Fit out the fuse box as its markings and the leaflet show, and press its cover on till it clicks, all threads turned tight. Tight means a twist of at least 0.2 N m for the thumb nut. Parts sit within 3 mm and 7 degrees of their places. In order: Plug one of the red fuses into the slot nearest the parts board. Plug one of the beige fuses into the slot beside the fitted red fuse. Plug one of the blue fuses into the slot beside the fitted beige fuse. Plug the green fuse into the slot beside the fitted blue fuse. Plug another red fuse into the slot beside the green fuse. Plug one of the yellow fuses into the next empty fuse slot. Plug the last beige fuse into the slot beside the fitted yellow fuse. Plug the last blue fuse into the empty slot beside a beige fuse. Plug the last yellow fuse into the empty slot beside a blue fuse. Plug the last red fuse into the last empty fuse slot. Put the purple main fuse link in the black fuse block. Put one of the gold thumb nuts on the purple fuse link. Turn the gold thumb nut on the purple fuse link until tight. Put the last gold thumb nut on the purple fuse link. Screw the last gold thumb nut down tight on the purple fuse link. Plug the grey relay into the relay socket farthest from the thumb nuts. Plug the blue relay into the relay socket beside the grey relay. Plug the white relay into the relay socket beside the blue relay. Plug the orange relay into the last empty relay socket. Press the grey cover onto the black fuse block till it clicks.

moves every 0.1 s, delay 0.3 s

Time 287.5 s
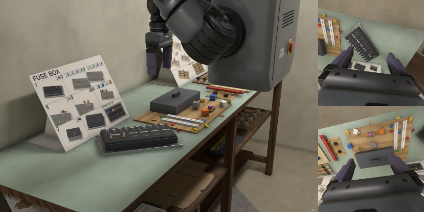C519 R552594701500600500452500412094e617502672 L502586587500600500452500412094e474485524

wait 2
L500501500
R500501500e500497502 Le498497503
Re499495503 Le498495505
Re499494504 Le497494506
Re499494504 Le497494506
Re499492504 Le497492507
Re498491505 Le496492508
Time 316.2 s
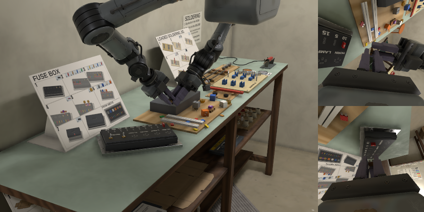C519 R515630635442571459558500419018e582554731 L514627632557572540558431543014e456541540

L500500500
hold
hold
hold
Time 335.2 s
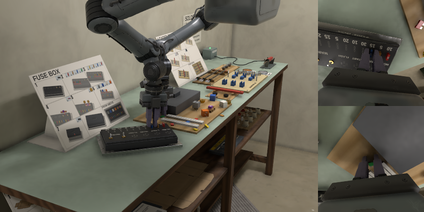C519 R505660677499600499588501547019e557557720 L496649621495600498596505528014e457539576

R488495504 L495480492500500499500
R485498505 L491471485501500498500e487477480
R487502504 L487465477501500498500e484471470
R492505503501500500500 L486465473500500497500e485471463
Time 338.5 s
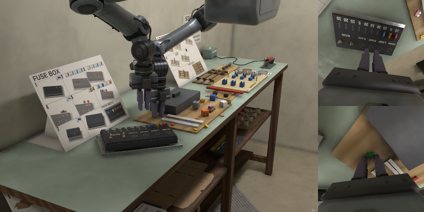C519 R501660673500600499588500548018e553558716 L488627608500600500596500528014e449522556

R501493500 L505499502502498497500
R502488496499495502500 L511499503504497494500
R503483491497488505500 L518499505507495490500
R506480483496479509500 L522499506508493487500
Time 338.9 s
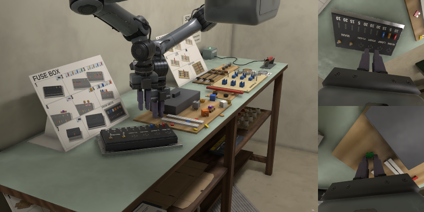C519 R502658673500600499588500548018e553558717 L489627608502600501596498529014e449522555

R508480476495469513500e518487520 L523498507508492485500
R510481470495463517500e522487521 L524497508508493485500
R511481468496461520500 L525497508508493485500
R512481468499461522500 L525497507508493484500
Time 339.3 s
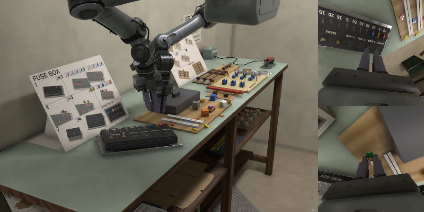C519 R503651667491599494573511567018e557555721 L497626611516598512591480536014e450524547

R512480467501462524500 L524496507508493483500
R511480467503463526500 L523496507507493484500
R511479468505464528500 L523496508507493484500
R511480471507468528500 L520497508506494485500
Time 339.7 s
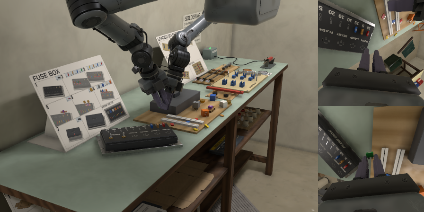C519 R509643654469593479517527595018e567551729 L508625614537589526579455541014e452529537

R510482473508472526500 L515499508504496488500
R508486478507478522500 L509500508503498492500
R505491487504486514500 L503500507
R502496494502493507500 L500500504500499499500
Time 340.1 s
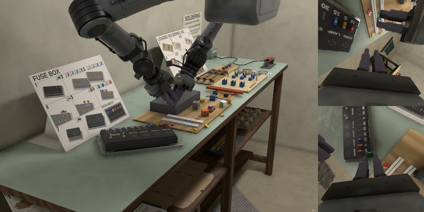C519 R514634640450579465459514590018e576550733 L517623617553576538563435543014e456534530

R500499498501498503500 L499500502
L500501500500500500500
L500500500
R500500500 L500500500
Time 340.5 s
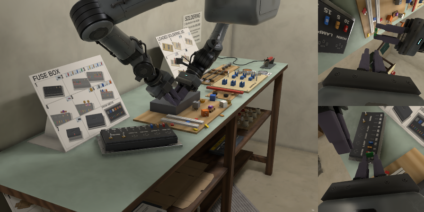C519 R515630635443571459442500581018e579552732 L518623620556573540558431543014e457536530

L498501505e498499506
L497502512e496499513
L494503520500501501500
L492506524
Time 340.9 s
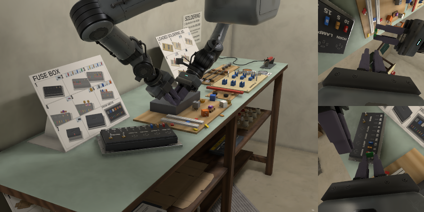C519 R516630635442571459442500582018e580552732 L518624620556573540559431543014e457536530

L492506524
L494505518
L496504511
hold
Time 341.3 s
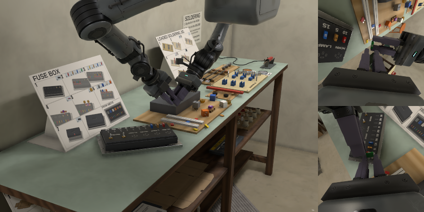C519 R516630635442571459442500582018e580552732 L515626630556573539560432542014e455538541

L500500501500500500486
hold
hold
hold
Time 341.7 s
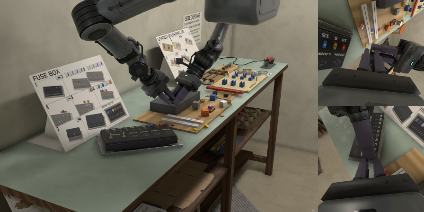C519 R516630635442571459442500582018e580552732 L514627633556573539560432542014e455538543

hold
hold
R500500500500500500510
R500500500500500500509
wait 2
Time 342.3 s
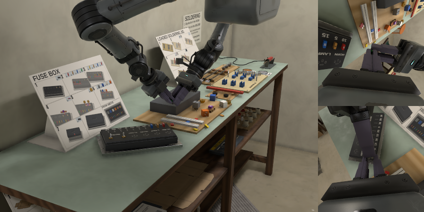C519 R516630635442571459442500582018e580552732 L514627633556573539560432542005e455538544

R501499501 L498499499
R503498502501499500500 L495496497500500501500
R504499505502496499504e497491505 L490496494499501505500
R504503508503491498500 L483500491497503510500
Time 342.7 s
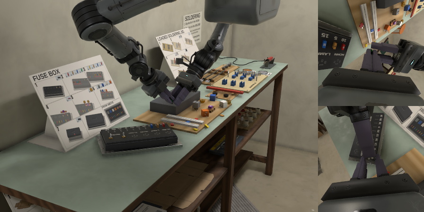C519 R516630635442571459442500582027e580552732 L514627633556573539560432542005e455538543

R502509511505487497500 L477507488493506517500
R500516512506483496500 L473516485490510524500
R499520513506480495500 L471521483487512528500
R499521513506479495500 L469522483486513529500
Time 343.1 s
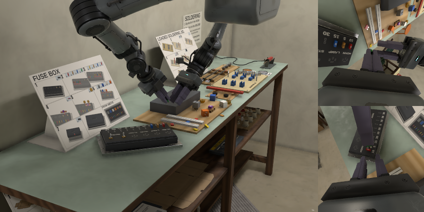C519 R517631638448573457435498576030e579548734 L508626630549580535568440542005e454535542

R499520513505479496500 L471520485486513526500
R499520513503479496500 L476518488488511520500e504496544
R499520512502481496500 L483516492491507514500
R499519509501484497500 L491515496495503508500
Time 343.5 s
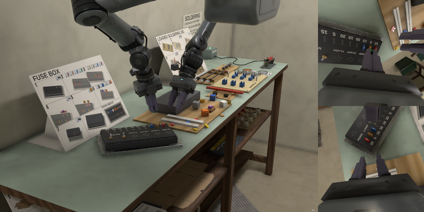C519 R517640643466580451415497553031e571543735 L496635623517598512591480535005e451530556

R499516505500489499500 L498512497
R500511502500495500500 L500508499
R501507501 L500504500
hold
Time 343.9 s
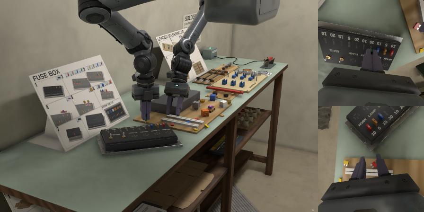C519 R516648648484582446404500529031e561541733 L490642620500600500596500528005e453530570

hold
hold
R499505500 L500501500500501498500
R499511500500500499500 L500503500501501497500
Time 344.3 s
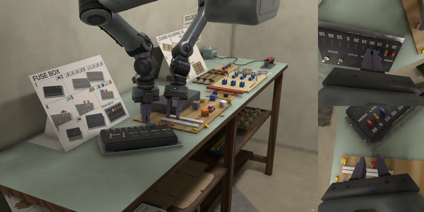C519 R516651648485583446404500526031e560542731 L490643620500600500596500528005e453532570

R499515499 L500506500501500498500
R499515500 L500509500
R501511501 L501509500
R500506501 L501508499
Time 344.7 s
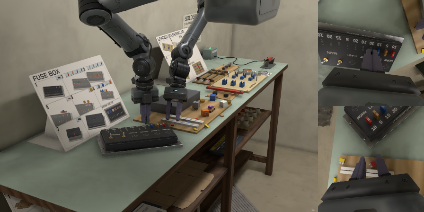C519 R516654648486583446404500526031e559544730 L490644620502600501596497527005e453532569

L500506500
L500506499
L500508500
L501510500
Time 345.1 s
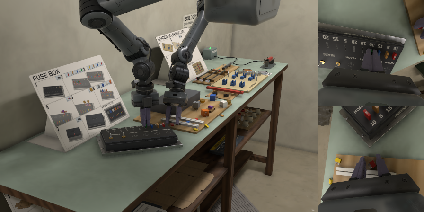C519 R516658648486583446404500526031e559546729 L490647619503600501596497527005e454534569

hold
hold
L501501500
L500499501
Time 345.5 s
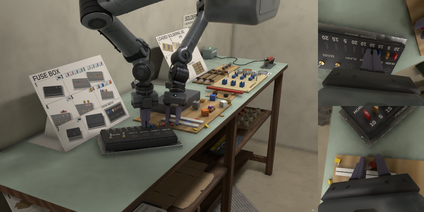C519 R516658648485583446404500526031e558546728 L490649619503600501596497528005e454534569

hold
L500498501
hold
hold
L500500500
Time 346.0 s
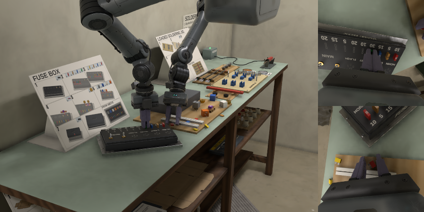C519 R516658648486583446404501526031e559546728 L490649619503600501596497528005e454535569

hold
hold
hold
R500500500500500500477 L500500500500500500510
L500500500500500500509
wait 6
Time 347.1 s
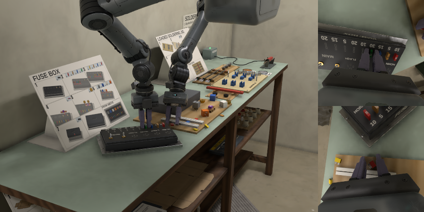C519 R516658648486583446404500526016e559546728 L490649619503600501596497528014e454535569

R500498500 L500498500
R500494499 L500491500
R500491499 L500487500
R500493500 L500488500
R500496500 L500492500
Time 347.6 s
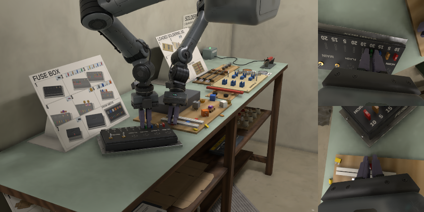C519 R516657648486583446404501526012e559546729 L490649619503600501596497528014e454535569

hold
hold
hold
R496497503 L504495495
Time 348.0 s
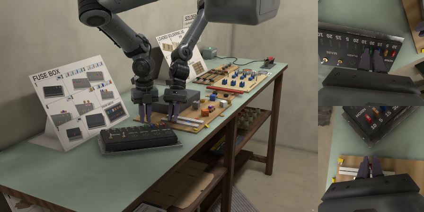C519 R516654648485583446404500526012e559545730 L490644619503600501596497528014e453532568

R490493508 L509488487
R478491517 L514479476499500501500
R468493524 L519473468
R462499528 L520472467499500501500
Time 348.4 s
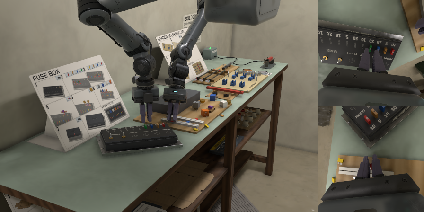C519 R514653650485583446404500526012e559543730 L492641617503600501596497528014e452531566

R463507528 L518475470499500501500
R473513521 L512483480
R484515513 L506491489
R493512505 L503497496
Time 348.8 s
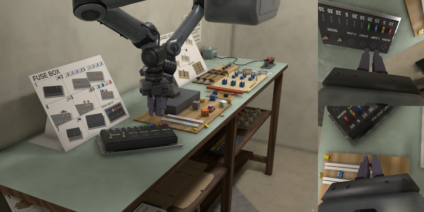C519 R501652659486583445404501526012e555541730 L499631605501600500596499528014e451527561

R498507502500500500519
hold
hold
hold
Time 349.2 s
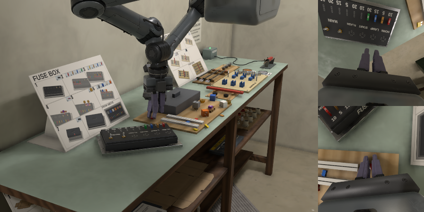C519 R494657664486582445404501526012e550543726 L502627600501600500596499527014e450525558

hold
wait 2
R500497500501502499500
R501493500502504497500 L500500500500500501500
R502491501503511492500
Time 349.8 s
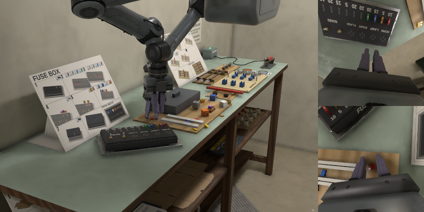C519 R494658664486582445404501526031e550543725 L502627601501600500596499527014e450525558

R502491502505520486500
R503492503508529482500
R504494504511536480496
R506496504512539480500
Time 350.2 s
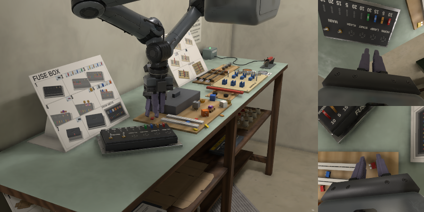C519 R495655665486585449406506535031e551542727 L502627601500600500596500527014e450525559

R505496503513540482500
R504495503514541485500e486503489
R504495504514541488500e485504487
R504497504513537491500
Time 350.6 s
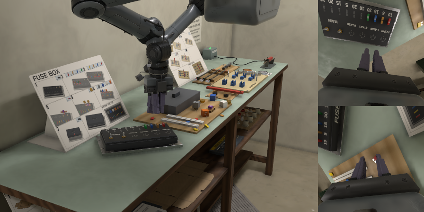C519 R497652666491594468440520577029e550542726 L502627601500600500596500527014e450525559

R504500503511531493500
R503504502508521496500
R501506500504511499500
R501504500 L500500500
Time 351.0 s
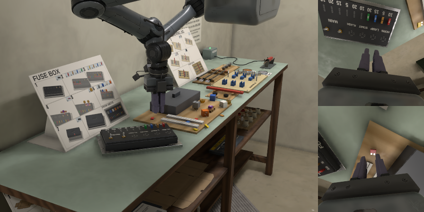C519 R499650668497600492497508600027e544544721 L502627601500600499596500527014e450525559

hold
hold
R500500500500500499500
hold
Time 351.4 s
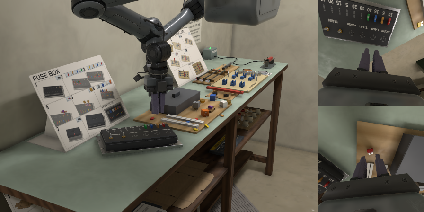C519 R499652668499600500518500598027e542547717 L502627600500600499596500527014e450525559

hold
R500504500
R500508499
R500512499
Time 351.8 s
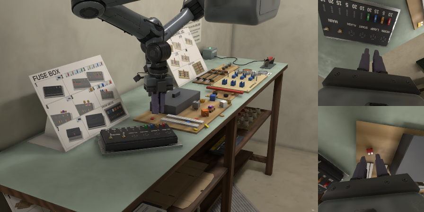C519 R499652668500600500518500598027e542547717 L502627600500600499596500527014e450525559

R499514499501499501500
R499513499
R500510500500500500500
R500505501
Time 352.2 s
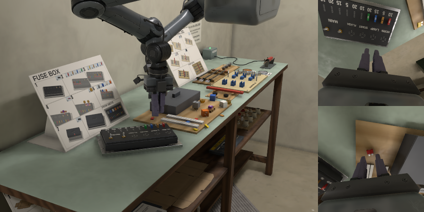C519 R499655668500600500518500598027e542548716 L502627600500600499596500527014e450525559

hold
R500500500
hold
hold
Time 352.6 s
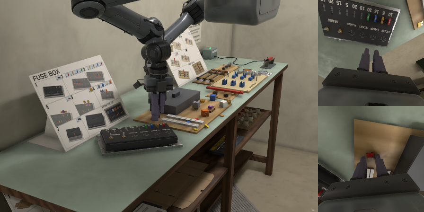C519 R499660668500600500518500598027e542550714 L502627600500600499596500527014e450525559

hold
hold
hold
R500500501
hold
hold
hold
R500500500500500500487
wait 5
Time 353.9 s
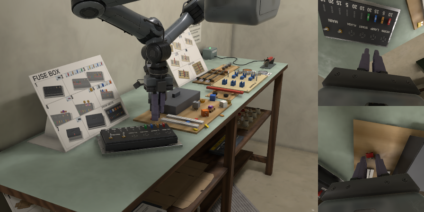C519 R499660668500600500518500598027e542550714 L502627601500600500596500527014e450525559

R500498500 L502500502501499498500
R501493499 L505499504503497495500
R502487495498497503500 L509499508506495491500e499499478
R505481488496492507500 L514498513509493486500
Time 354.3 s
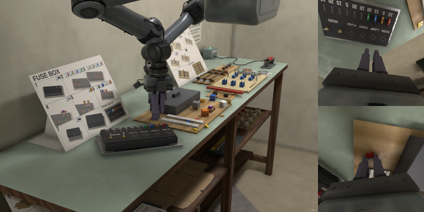C519 R499660668500600500518500598018e542550714 L502627601500600500596500528014e450525559

R510477479493485512500 L518497516511491482500
R515474468491479519500 L519496517511489479500
R518473461490475524500 L520495519511489478500
R519472459491474527500 L520495520511490478500
